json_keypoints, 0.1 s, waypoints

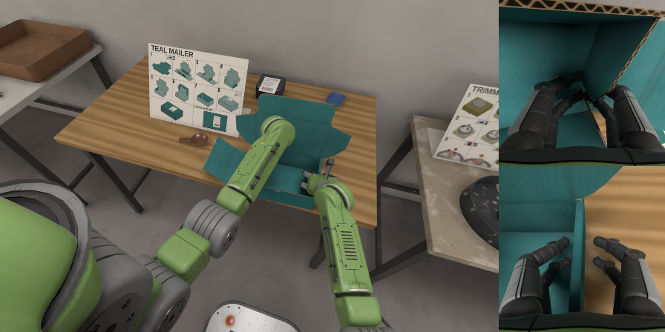R 610 -59 811, 71 11 -69, 11 -99 -4, 35, tips 19 -25 146, 18 25 147, -18 26 146, -18 -27 146. L 573 158 800, 6 26 -96, -5 97 26, 0, tips 18 9 148, 18 -5 145, -18 -4 145, -18 11 148. Base. Camera 100 23 1501, 57 19 -80, 31 -95 0
{"right": {"points": [524.1, -72.2, 894.2, 606.8, -31.8, 812.5, 612.9, -86.0, 810.0], "thumb": [18.6, -25.3, 146.2], "index": [18.4, 25.3, 146.7], "middle": [-18.4, 26.1, 146.4], "ring": [-18.4, -26.9, 146.3]}, "left": {"points": [565.8, 126.8, 915.4, 572.1, 167.6, 802.3, 573.1, 148.3, 797.2], "thumb": [17.5, 9.0, 147.9], "index": [18.4, -4.6, 145.2], "middle": [-18.4, -4.1, 144.7], "ring": [-18.4, 10.7, 147.5]}, "base": [0.0, 0.0, 0.000]}

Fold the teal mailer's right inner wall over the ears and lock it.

{"right": {"points": [519.7, -70.0, 871.4, 606.9, -32.7, 792.7, 611.9, -88.6, 791.8], "thumb": [18.6, -26.0, 146.2], "index": [18.4, 26.4, 146.4], "middle": [-18.4, 26.4, 146.4], "ring": [-18.4, -26.2, 146.6]}, "left": {"points": [566.2, 124.7, 914.3, 572.5, 165.4, 801.1, 573.4, 146.0, 796.0], "thumb": [17.7, -5.3, 141.0], "index": [19.4, 8.8, 138.3], "middle": [-17.4, 8.5, 137.8], "ring": [-17.4, -10.0, 137.5]}, "base": [0.1, -0.1, 0.000]}
